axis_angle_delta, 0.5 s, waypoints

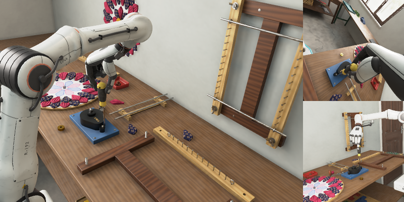R 480 264 1025, 6 6 -100, -52 85 2, 12, tips 22 43 176, 22 89 178, 9 64 89, -14 61 79, -31 59 73. Base. Camera 7 -564 1524, 57 65 -50, 77 -64 5

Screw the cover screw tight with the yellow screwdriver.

position: -0.5 0.1 0.0; gripper: 0.0; thumb: 0.3 3.6 -1.4; index: 0.6 -3.5 -1.4; middle: 0.0 -0.1 0.1; ring: -0.1 0.0 0.0; little: 0.1 0.0 0.1
